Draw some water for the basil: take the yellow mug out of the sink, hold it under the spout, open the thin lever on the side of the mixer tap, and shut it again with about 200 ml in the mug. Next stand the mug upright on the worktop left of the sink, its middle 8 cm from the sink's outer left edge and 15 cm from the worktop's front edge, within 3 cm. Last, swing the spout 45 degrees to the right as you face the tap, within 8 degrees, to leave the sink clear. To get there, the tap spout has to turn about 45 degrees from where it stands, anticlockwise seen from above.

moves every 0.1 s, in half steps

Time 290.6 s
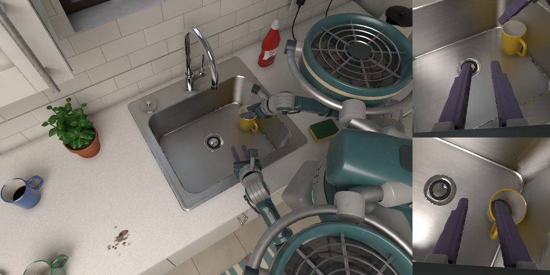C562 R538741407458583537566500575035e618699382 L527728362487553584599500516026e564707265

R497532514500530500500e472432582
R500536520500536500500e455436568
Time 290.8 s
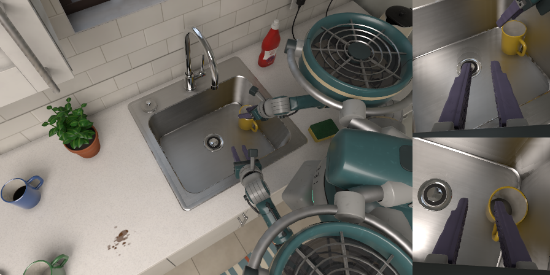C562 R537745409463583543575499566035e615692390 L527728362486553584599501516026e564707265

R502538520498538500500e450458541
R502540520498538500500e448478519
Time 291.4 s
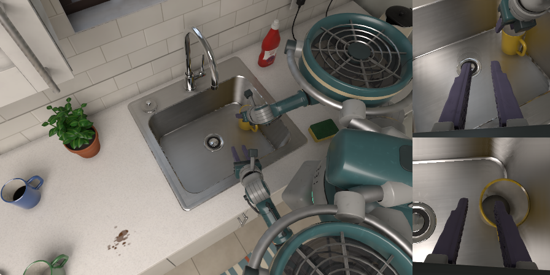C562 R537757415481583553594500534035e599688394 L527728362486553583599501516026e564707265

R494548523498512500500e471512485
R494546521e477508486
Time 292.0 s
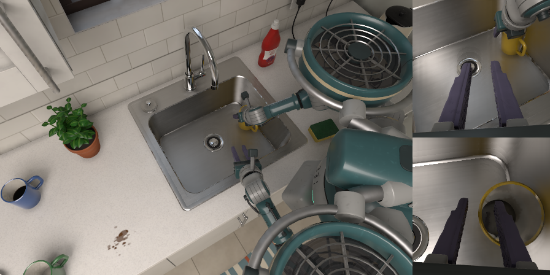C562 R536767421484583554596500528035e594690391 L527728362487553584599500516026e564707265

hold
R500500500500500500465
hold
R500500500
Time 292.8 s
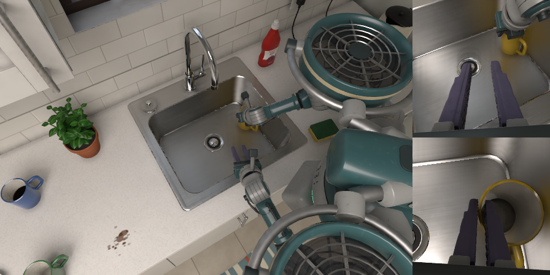C562 R536767421484583554596500528008e594690391 L527728362487553584599500516026e564707265

hold
hold
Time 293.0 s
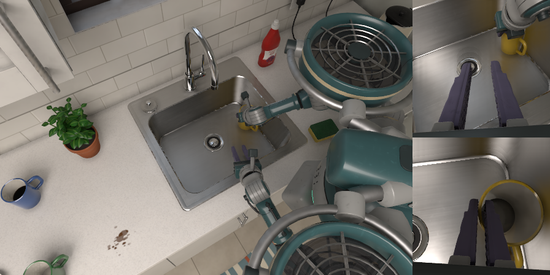C562 R536767421484583554596500528008e594690391 L527728362487553584599500516026e564707265

R497488494500500500500 L502502502
R493472485 L504504504
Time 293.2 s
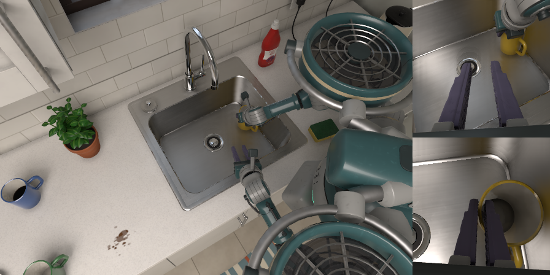C562 R536766420484583553596500528008e594690391 L527728362487553584599500516026e564707265

R488450477500502500500 L507504507
R481432464500506500500 L511504509
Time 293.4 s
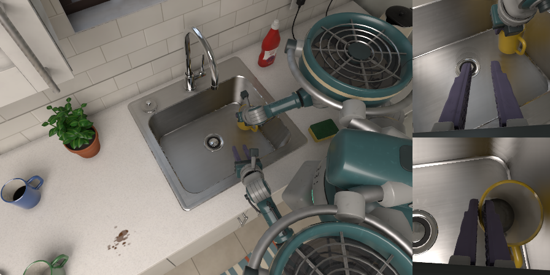C562 R535762417484583553596500528008e594689392 L528728363487553584599500516026e564707266

R475426449502514498500e464484500 L515506510502498498500
R472428437500524498500e440480494 L517508512
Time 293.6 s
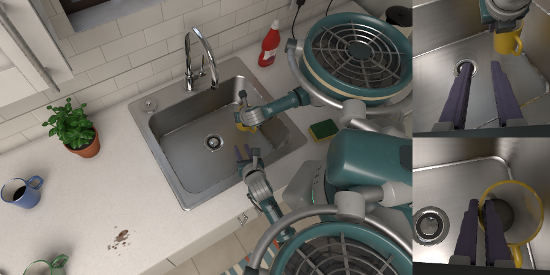C562 R532754412487583554597500523008e591687392 L530729364486553584599500516026e566707266

R470432433500528498500e427476487 L517508512
R471432431500528496500e422472480 L519508512
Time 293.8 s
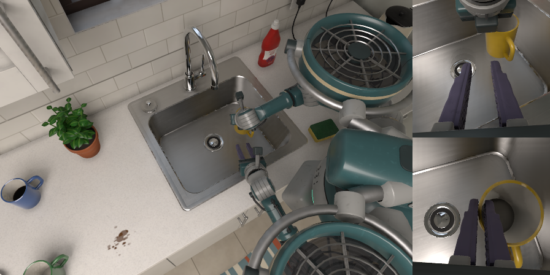C562 R528745403495583555599499511008e584685391 L532730365486553584599500516026e567707267

R472434435500526496500e422468474 L517508510
R474440441500524498500e431468471 L513508509
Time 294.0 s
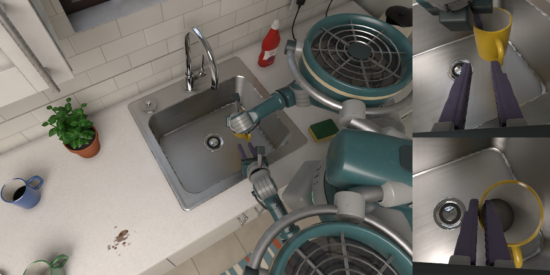C562 R526740398500583556600498504008e576682389 L534731366486553584599499516026e569708268

R480454454502518498500e446472475 L509504507
R487468469502512498500e462476480 L508504505
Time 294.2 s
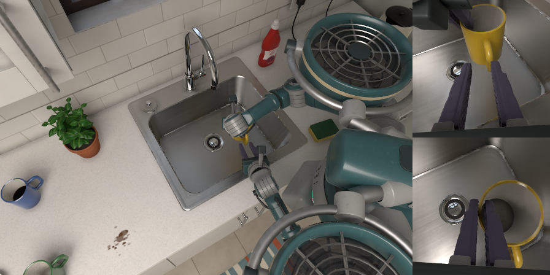C562 R524734392505583556600497496008e570679386 L535731367486553584599500516026e569708268

R493482485
R496492496500502500500 L500500502
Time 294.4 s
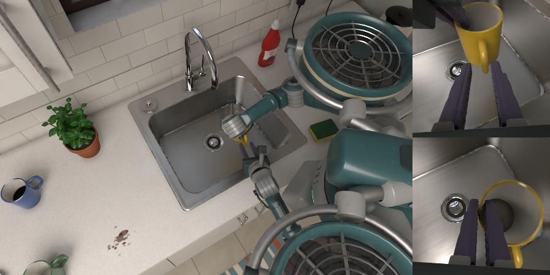C562 R523733391506583556600497494008e568677385 L535732367486553584599500516026e570707268

R500498500
hold
hold
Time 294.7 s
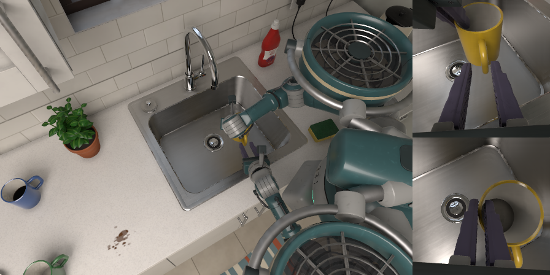C562 R523733391505583556600498494008e568677385 L535731367486553584599499516026e570707268

Le483500492
Le467498485
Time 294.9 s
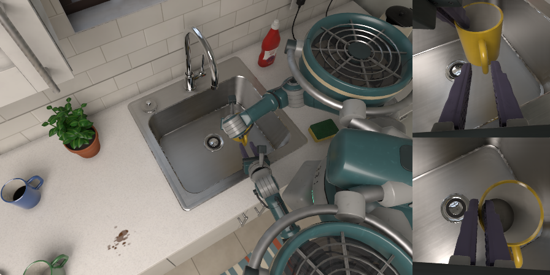C562 R523733391505583556600497494008e568677385 L535732367486553584599500516026e568707268

Le458496482
L500502502e461492484
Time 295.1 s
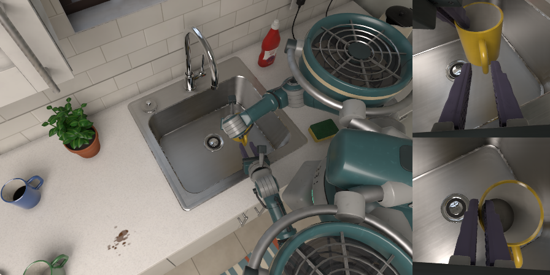C562 R523733391505583556600498494008e568677385 L535732367486553584599500517026e564707266

L499510510500498500500e476492498
L498520518500496500500e491494511
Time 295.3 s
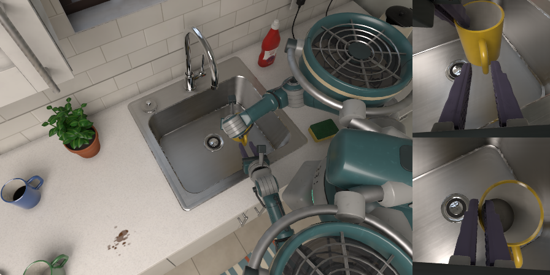C562 R523733391505583556600498494008e568677385 L535733368485553584598500518026e561706265

L499530528500494500500e504494524
L497534532500494502500
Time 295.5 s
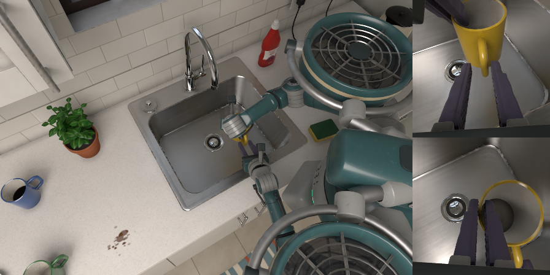C562 R523733391505583556600498494008e568677385 L535737372483553583598500520026e561705268

L497530532500496502500
L495524528
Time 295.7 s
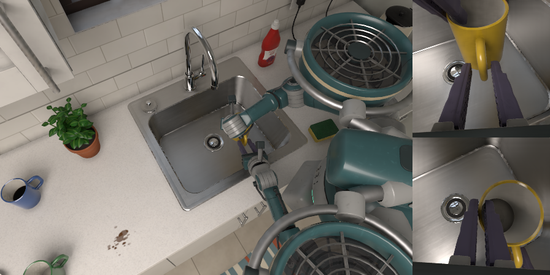C562 R523733391506583556600498494008e568677385 L534740375482553583598500521026e562704272

L494516523500498500500
L496512520
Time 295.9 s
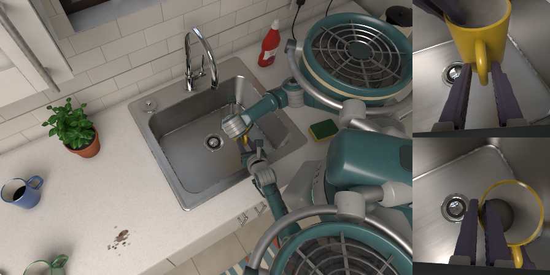C562 R523733391505583556600498494008e568677385 L534741377482553583598500522026e562703275

L497506512
hold
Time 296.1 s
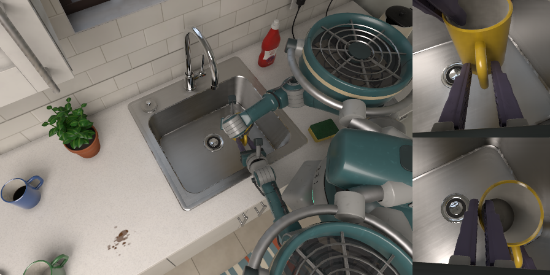C562 R523733391505583556600498494008e568677385 L533742378481553583598500522026e562702276

L500500500
L500500500500500500474
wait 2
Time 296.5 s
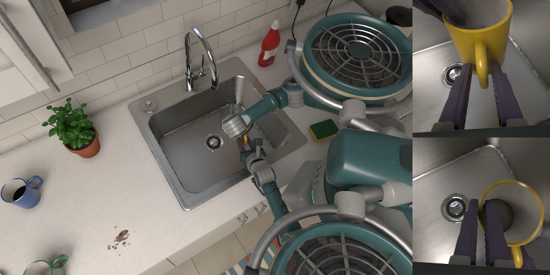C562 R523733391505583556600498494008e568677385 L533742378481553583598500522026e562702276

hold
hold
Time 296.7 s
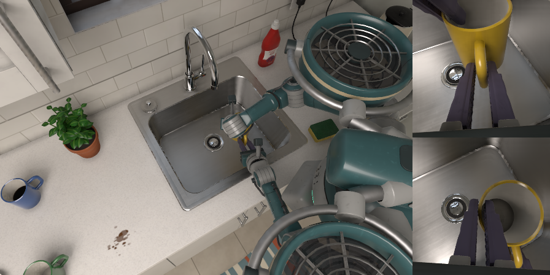C562 R523733391505583556600498494008e568677385 L534742378482553583598500521012e562702276

hold
R502500498498500496500
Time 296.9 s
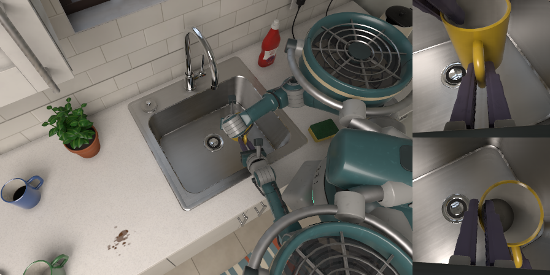C562 R523733391505583556600498494008e568677385 L534742378482553583598500521011e562702276

hold
hold
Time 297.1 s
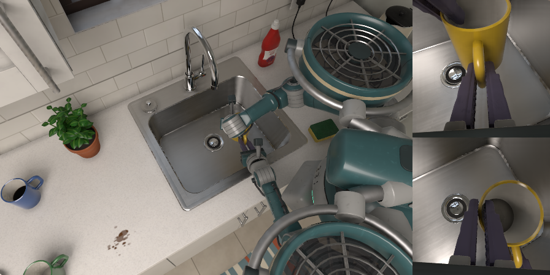C562 R523733391506583556600498494008e568677385 L534742378482553583598500521011e562702276

R502500500500500498518
hold
hold
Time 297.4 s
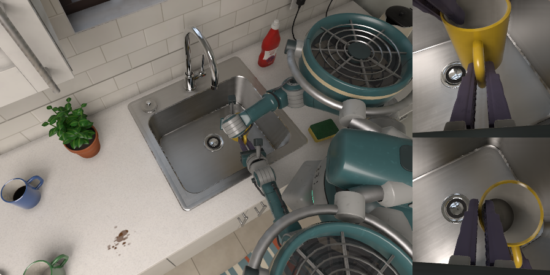C562 R523733391506583556600498493008e568677385 L534742378482553583598500521011e562702276

L498498502
hold
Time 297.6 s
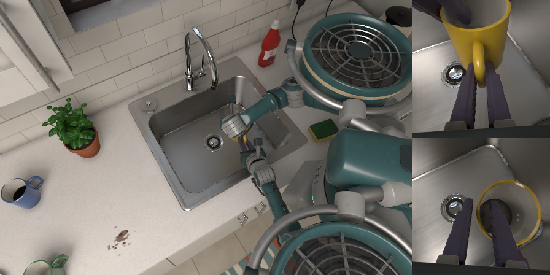C562 R523733391506583556600497493026e568677385 L533742378482553582598500522011e562702277

hold
R500496498500500500506
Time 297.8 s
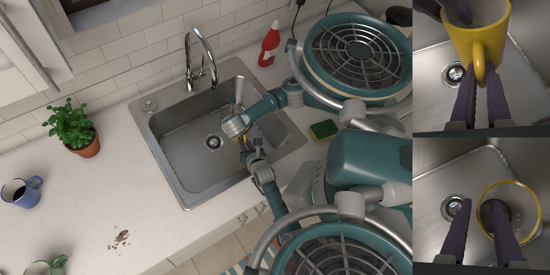C562 R523733391506583556600497493026e567677385 L533742378482553583598500522011e562702277

R498480498e495484506
R500462502500498502500e494468516
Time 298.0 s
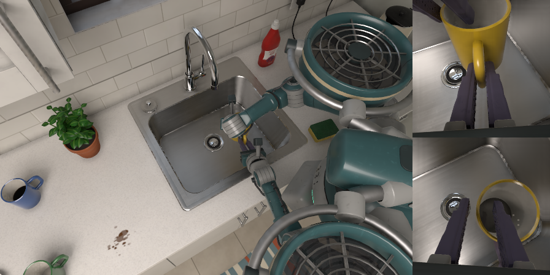C562 R523731391506583556600497494032e567676385 L533742378482553583598500522011e562702277

R500450518502490502500e509454533
R504450539504480504500e524450545
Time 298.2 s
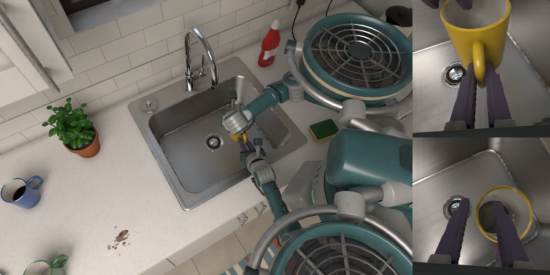C562 R523726392503582557600498497032e568671388 L533742378482553583598500522011e562702277

R504462561506472505500e541450552
R507478573507468507500e559460554
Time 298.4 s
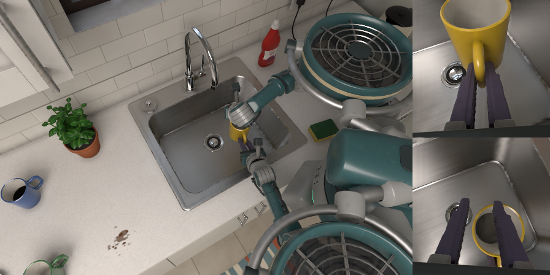C562 R524721398496581558600500507032e572666394 L533742378482553583598500522011e562702277

R508486579509464507500
R506486577509464507503
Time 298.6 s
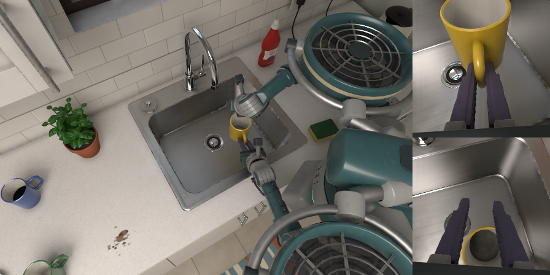C562 R525720406486579560598502520032e579663399 L533742378482553583598500522011e562702277

R505484575507462507500 L492492503
R501484574507462509500 L483482504
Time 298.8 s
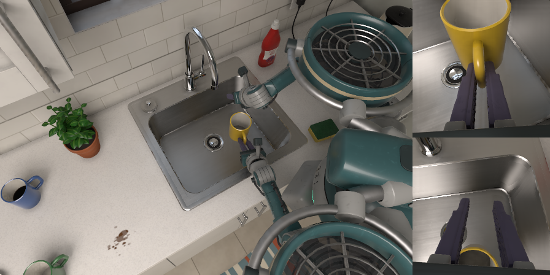C562 R525719412479577560595504530032e588661403 L533742378482553583598500522011e562702277

R493484568509464509500 L473472507
R484484561509464509500 L465464509502502500500
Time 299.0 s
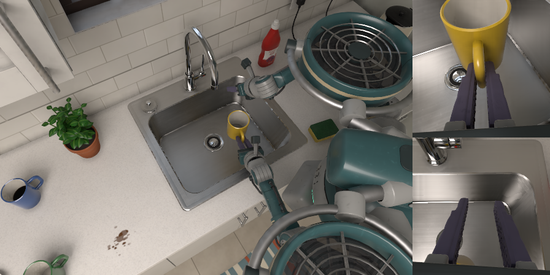C562 R525717422466574558589506546035e596659406 L530739379482553583598500522011e560700277

R472484556509464509500 L455454512
R465484551507464509500 L446448513
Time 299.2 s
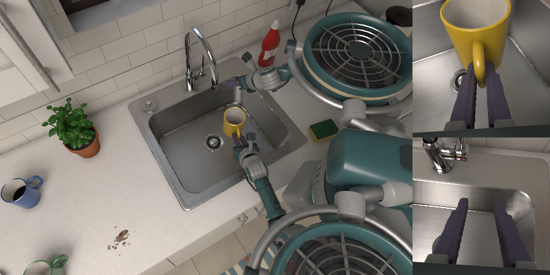C562 R522715428456571555582507557035e601658406 L526735380483553583598500521011e556698279

R457484544507464509500 L444446515502500500500
R454484542507462509500 L444446515502502500500
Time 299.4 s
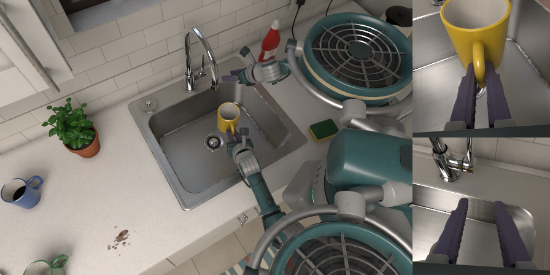C562 R518714433447569550573507568035e603657407 L520729382483553583598500520011e552694281

R452486539509462509500 L446446515
R454486536507466509500 L452452513e464456519
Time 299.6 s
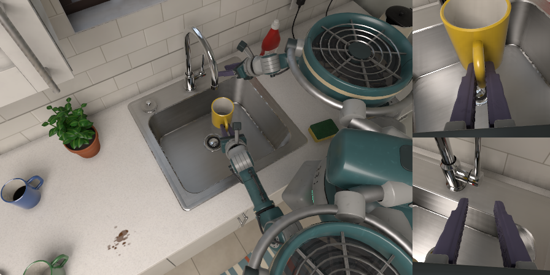C562 R513712437439566544563507577035e603657407 L514724383484553583598499519011e548689283

R472490521506480505500 L469470509e471466509
R489494507502494502500 Le482484500
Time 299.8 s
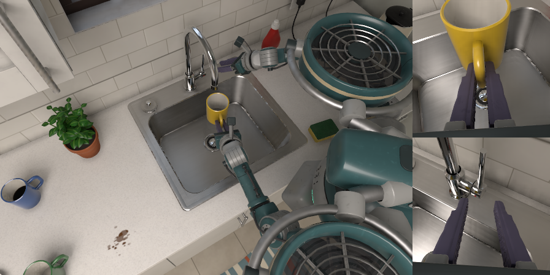C562 R510711440434564540556506582035e602657407 L511720384484553583598500519011e545685284

R498500500500498502500 L498498498
R481498514502490502500 L488486503502502500500
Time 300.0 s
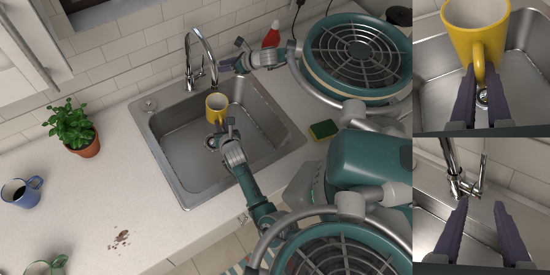C562 R509711440433563539555506583035e602657407 L511720384483553583598500520011e544685284

R457496530504478504500 L473474507
R436494538504478504500 L469470509
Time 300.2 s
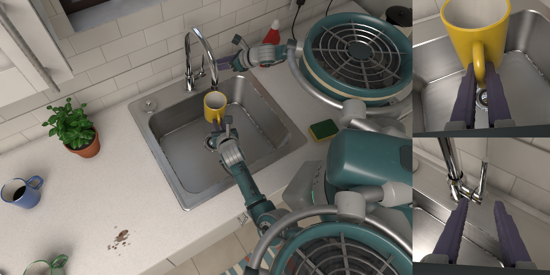C562 R505711442430562535549506587035e598658406 L508717385484553584598500519011e543682286

R430498537504488504500 L477478506
R437502528 L488488503
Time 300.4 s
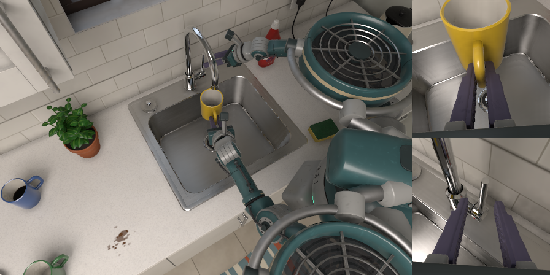C562 R500710446427561532545506589035e590659404 L506716385484553583598500519011e542679287

R452506521502500500500 L496494502
R473506513
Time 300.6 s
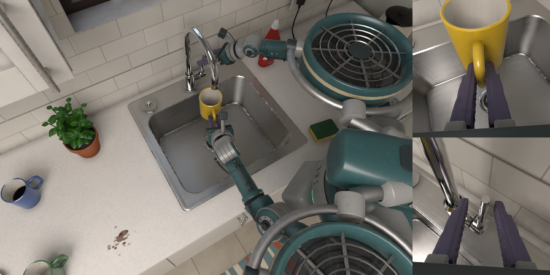C562 R493711449427560532544505590035e582661401 L505715386484553583598500519011e542678288

hold
hold
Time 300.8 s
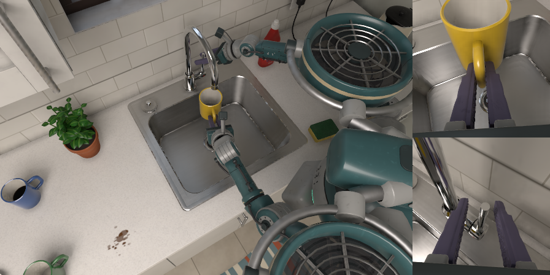C562 R491711450427560532544505590035e580662400 L505715386484553583598500519011e542678288

R498500500
hold
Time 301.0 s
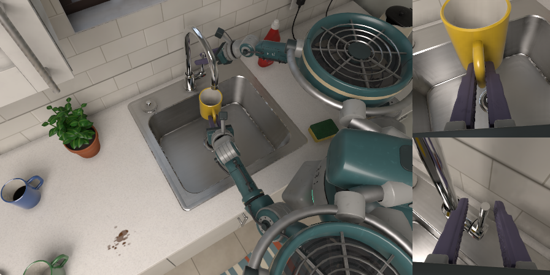C562 R491711450427560532544505590035e580662400 L505715386484553583598500519011e542678287

R498500500500500500491
R502500502 L504498504
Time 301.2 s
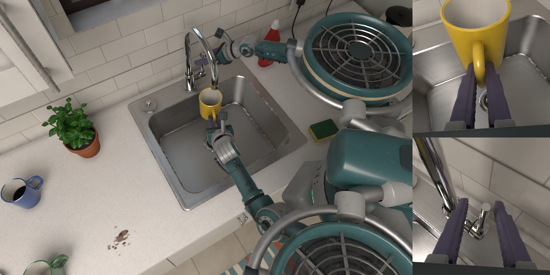C562 R491711450427560532544505590035e579662399 L505715386484553583598500519011e542678287

R504500504 L509498507
L509498507
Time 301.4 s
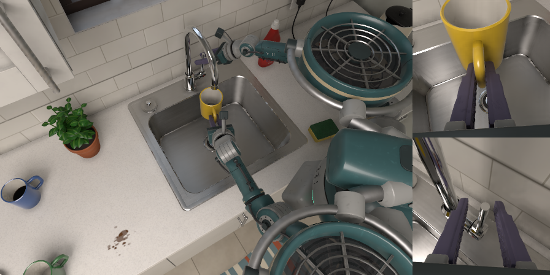C562 R492711450427560532544505590035e580662400 L506715386484553583598500519011e542678288

R502500502
hold
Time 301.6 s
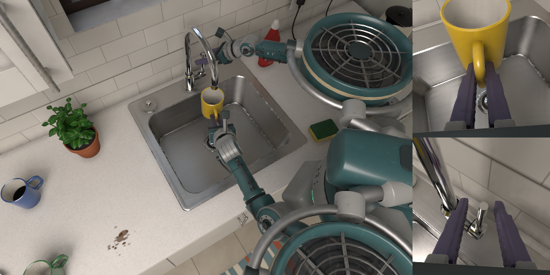C562 R492711450427560532544505590033e580662400 L506715387484553583598500519011e543679288

R500500500500500500467
hold
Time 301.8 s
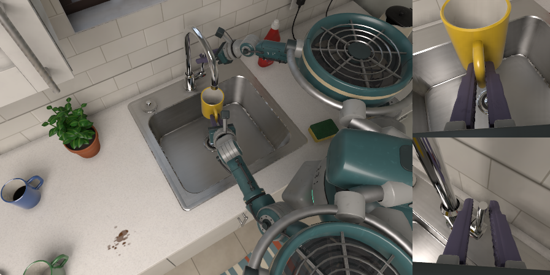C562 R492711450427560532544505590017e580662400 L506715387484553583598500519011e543679288

hold
R498498500
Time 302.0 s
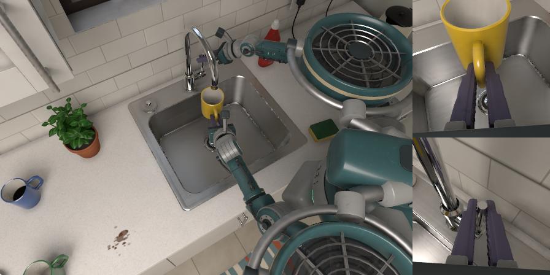C562 R492712450427560532544505590011e580662400 L506715387484553583598500519011e543679288

hold
hold
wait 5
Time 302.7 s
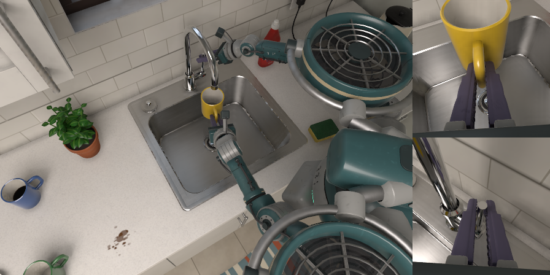C562 R492712450427560532544505590011e580662400 L506715386484553583598500519011e543679288

R502498496506496499500 L498496502
R505498488512494499500
